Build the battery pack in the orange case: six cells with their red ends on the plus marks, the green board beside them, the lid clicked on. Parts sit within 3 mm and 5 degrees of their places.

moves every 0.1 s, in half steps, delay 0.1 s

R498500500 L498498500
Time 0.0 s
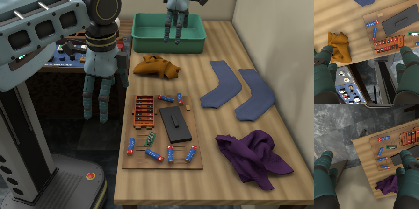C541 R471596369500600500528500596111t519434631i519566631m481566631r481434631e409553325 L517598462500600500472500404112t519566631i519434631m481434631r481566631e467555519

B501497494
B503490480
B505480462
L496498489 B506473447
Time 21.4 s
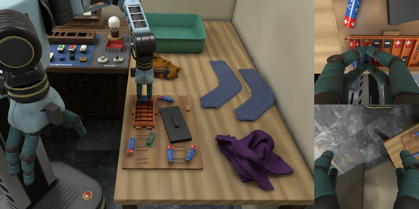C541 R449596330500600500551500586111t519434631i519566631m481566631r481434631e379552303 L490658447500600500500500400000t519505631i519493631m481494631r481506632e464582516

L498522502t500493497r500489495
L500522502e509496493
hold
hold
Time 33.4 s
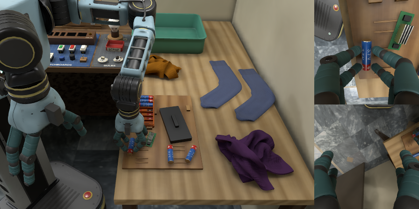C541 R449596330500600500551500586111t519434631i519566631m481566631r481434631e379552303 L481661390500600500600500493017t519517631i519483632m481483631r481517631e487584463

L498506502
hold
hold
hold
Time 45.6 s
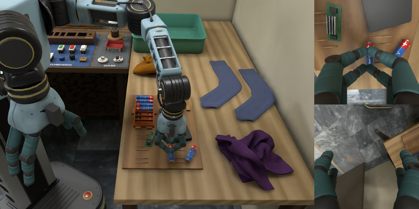C541 R449596330500600500551500586111t519434631i519566631m481566631r481434631e379553303 L510655388500600500599500485000t519508628i519495627m481494628r481506628e487581461

L472494554500550500500r500502503e499490553
L488500524t500499502i500499503r500500503e499494518
Lt500496500i500503501m500503501r500497501
Lt500496500r500496500
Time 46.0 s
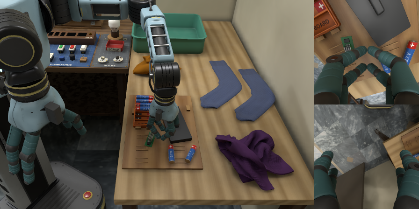C541 R449596330500600500551500586111t519434631i519566631m481566631r481434631e379552302 L506654397500600500591500458000t519508631i519493631m481493631r481508631e487579468

Lt500495498i500507497m500507497r500493497
Li500507497m500507497
L503496494500492500500t500496498i500506497m500506497r500494497
L516488468500466500500t500501500i500501499m500500499r500499499
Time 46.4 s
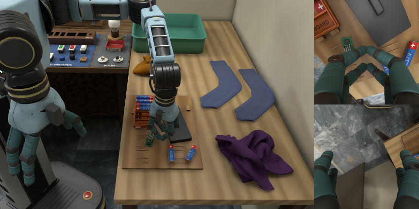C541 R449596330500600500551500586111t519434631i519566631m481566631r481434631e379552302 L506654396500600500591500459000t519506631i519494631m481494631r481507631e487579468

L530482442500442500500t500507500i500493500m500493500r500506500
L534486431500432498500t500510500i500490500m500489500r500510500
L529492438500440498500t500509500i500490500
L517498462498462498500
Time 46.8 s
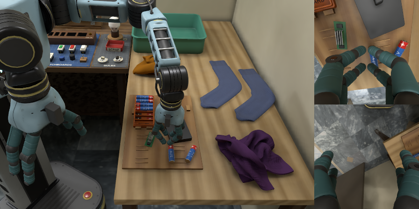C541 R449596330500600500551500586111t519434631i519566631m481566631r481434631e379552302 L511652388499600500599501485006t519512631i519489631m481489631r481511631e487579459

L507498485
hold
hold
L500500502500500500500
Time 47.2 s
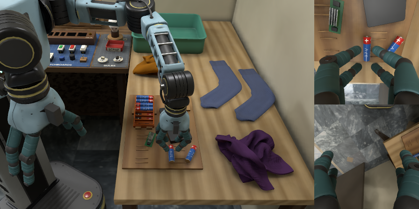C541 R449596330500600500551500586111t519434631i519566631m481566631r481434631e379552302 L513652383500600500600500502018t519517631i519483631m481483631r481517631e486580454

hold
hold
L498524502
L498548502500502500500
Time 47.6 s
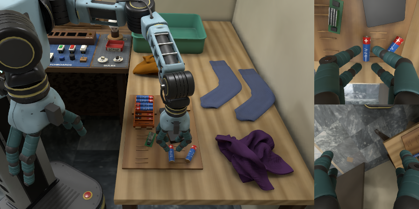C541 R449596330500600500551500586111t519434631i519566631m481566631r481434631e379552302 L513652383500600500600500502018t519517631i519483631m481483631r481517631e486581453

L498554502
L498542502
L498524502
L498514502
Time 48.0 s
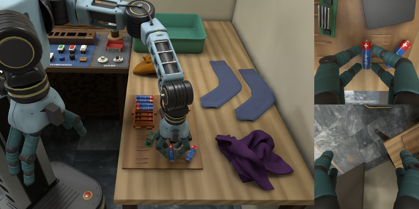C541 R449596330500600500551500586111t519434631i519566631m481566631r481434631e379552302 L513661383500600500600500501018t519517631i519483631m481483631r481517631e486585452

L498508502
hold
hold
hold
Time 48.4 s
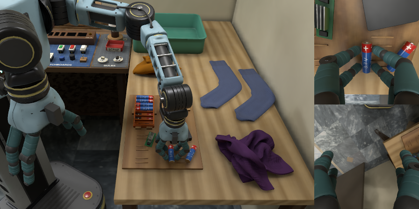C541 R449596330500600500551500586111t519434631i519566631m481566631r481434631e379552302 L513663383500600500600500501018t519517631i519483631m481483631r481517631e486585452

Lt500495500i500505500m500505500r500495500
hold
Lt500495500i500506500m500505500r500495500
Lt500497498i500504498m500504498r500496498
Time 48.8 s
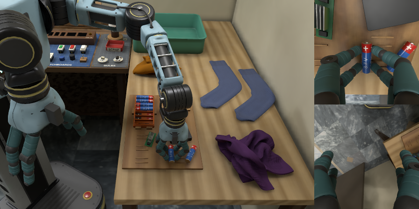C541 R449596330500600500551500586111t519434631i519566631m481566631r481434631e379552302 L513663383500600500600500501014t519515632i519485632m481485632r481515632e486585452

Lt500494497i500510496m500511496r500490496
Lt500490495i500516492m500516492r500484492
Lt500489495i500517492m500517492r500483492
Lt500490496r500484493
Li500516493m500516493
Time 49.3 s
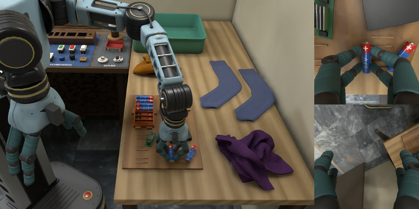C541 R449596330500600500551500586111t519434631i519566631m481566631r481434631e379552302 L513663383500600500600500501011t519513630i519486631m481486631r481513631e486585452

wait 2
L500480502
L497462504500504500500
L488452520500518500500
L476456543500540500500
L463470573500568500500
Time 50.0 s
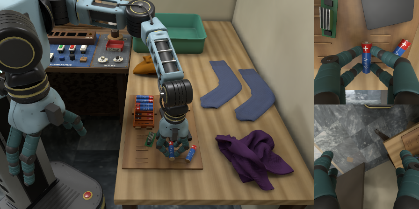C541 R449596330500600500551500586111t519434631i519566631m481566631r481434631e379552302 L513658384500600500600500498011t519513630i519486631m481486631r481513631e486583454

L453484595500590500500
Re504502501 L445494610502604500500e493484610
L442500614502608502500e485490609
L442500616502610502500e475494609
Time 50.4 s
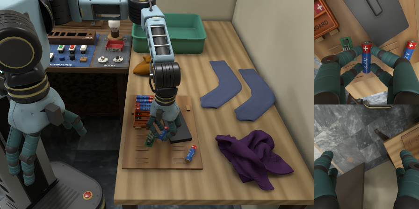C541 R449596330500600500551500586111t519434631i519566631m481566631r481434631e379552302 L504654402501600500583499444011t519513630i519486631m481486631r481513631e486579476

L442500614502608502500e467500608
L445500606502602500500e460502601
L452500593502592500500e458502588
L461500574502574502500
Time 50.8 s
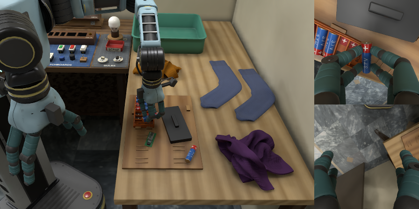C541 R449596330500600500551500586111t519434631i519566631m481566631r481434631e379552302 L496654419501600500539499408011t519513630i519486631m481486631r481513631e481578492

L470500556502554502500
L482500533502532502500
hold
hold
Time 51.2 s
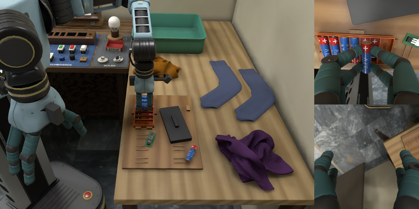C541 R449596330500600500551500586111t519434631i519566631m481566631r481434631e379552302 L490654430500600500502500400011t519513630i519486631m481486631r481513631e475579503

hold
L498508500
L498518500500502498500
L498524502
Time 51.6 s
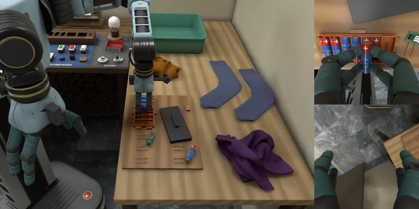C541 R449596330500600500551500586111t519434631i519566631m481566631r481434631e379552302 L490655430500600500500500400011t519513630i519486631m481486631r481513631e475580502

L498522502
L500516500500500500500
L498510500t500493498i500512495m500512495r500488495
L498506500t500498499i500504498m500504498r500496498
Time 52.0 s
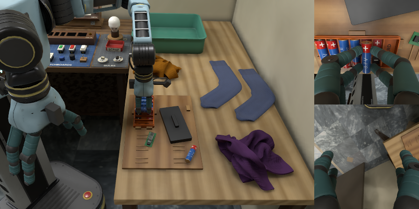C541 R449596330500600500551500586111t519434631i519566631m481566631r481434631e379552302 L490659430500600500500500400011t519513630i519486631m481486631r481513631e476580502

Lt500501500i500499500m500499500r500501500
Lt500503500i500497500m500497500r500503500
L498496502
L498490502
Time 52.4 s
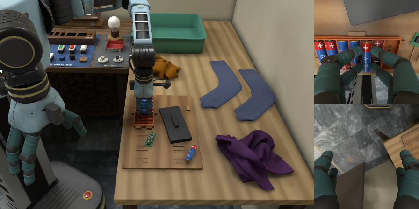C541 R449596330500600500551500586111t519434631i519566631m481566631r481434631e379552302 L490659430500600500500500400014t519515630i519485631m481486630r481515631e476581502

L498482502t500496500i500504500m500503500r500496500
L498480502t500496500i500504500
L498482502i500504500m500504500
L498488500t500496500i500504500m500504500r500495500
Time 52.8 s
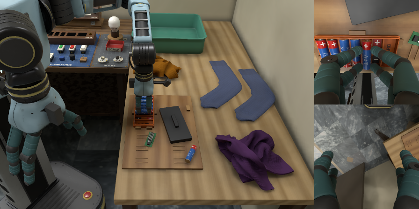C541 R449596330500600500551500586111t519434631i519566631m481566631r481434631e379552302 L490657431500600500500500400010t519513631i519487631m481487631r481513631e475580503

Li500504500m500504500r500496500
Lt500496500i500504500r500496500
L498502500t500496500i500504500m500504500r500495500
L498506502t500496500i500504500m500504500
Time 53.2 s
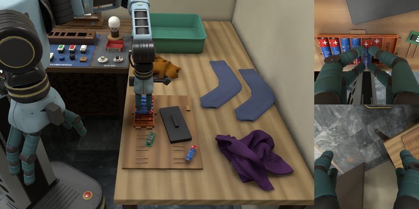C541 R449596330500600500551500586111t519434631i519566631m481566631r481434631e379552302 L490656430500600500500500400001t519509631i519491631m481491631r481509631e475580503

L498512502t500496500i500504500r500496500
L498516500t500499500i500503499m500502499r500497499
L498520500t500495498i500509496m500508497r500491496
L498520502t500497499i500506498m500506498r500494498
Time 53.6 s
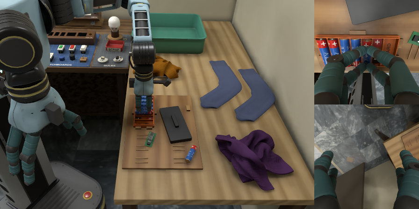C541 R449596330500600500551500586111t519434631i519566631m481566631r481434631e379552302 L490658430500600500500500400000t519507631i519493631m481493631r481506631e476580502

L498520502t500494497i500509496m500509496r500491496
L498518502
L498520502
Lt500495498
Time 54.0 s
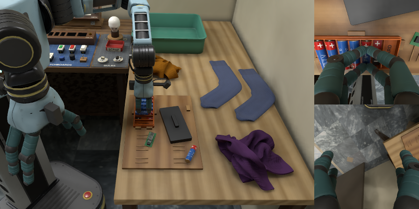C541 R449596330500600500551500586111t519434631i519566631m481566631r481434631e379552302 L490659430500600500500500400000t519506631i519493631m481493631r481506631e476581502

hold
hold
L499500504t500497498i500508497m500507497r500493497
L500482500500496500500t500502500i500501499m500500499r500500499
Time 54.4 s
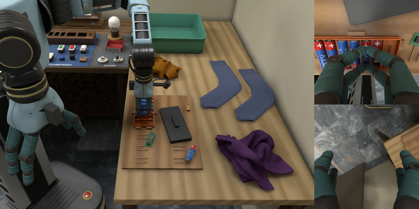C541 R449596330500600500551500586111t519434631i519566631m481566631r481434631e379552302 L490660430500600500500500400000t519506630i519493631m481493631r481506631e476581502

L513466486500488500500t500509500i500493500m500493500r500508500
L526454468500476500500t500510501i500489501m500490501r500511501e517480472
L544464443500462500500i500490501r500510501e535482439
L560478423500448500500i500494500e543486416
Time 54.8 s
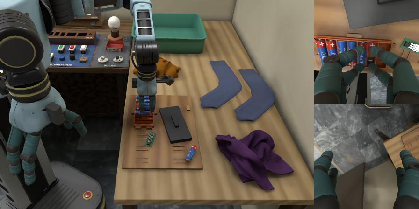C541 R449596330500600500551500586111t519434631i519566631m481566631r481434631e379552302 L493654427500600500509500400012t519514631i519487631m481487631r481513631e477580500

L570490411500440498500t500502500e543494402
L574496409500438498500e535496401
L574498409498438498500
L574498409498438498500
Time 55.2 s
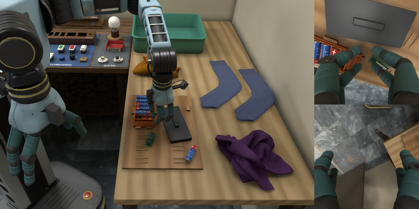C541 R450596330500600500551500586111t519434631i519566631m481566631r481434631e379552302 L506653411499600501544501410018t519517631i519483631m481484631r481517632e484578484

L574496409498436498500
L572498409498438498500
L569500416498442498500
L561500425499448496500
